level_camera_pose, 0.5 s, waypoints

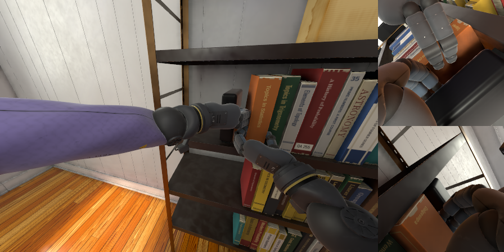R 175 154 295, 35 -29 89, -93 -2 36, 40, tips 17 12 106, 26 67 107, 7 67 107. L 112 112 346, 35 1 94, -94 2 35, 48, tips 18 -6 105, 26 -70 107, 7 -70 107. Head -28 23. Camera 207, 0 41 91, 100 0 0
R544539324535471589407498536040t500500500i500500500m500500500 L528528336535501594406502535048t500500500i500500500m500500500 E500500

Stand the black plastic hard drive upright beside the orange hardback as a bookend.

R544539323535470589407498536025t502530492i500480494m500489498 L523528328534501594406501534052t499500500i500495500m500495499 E500501
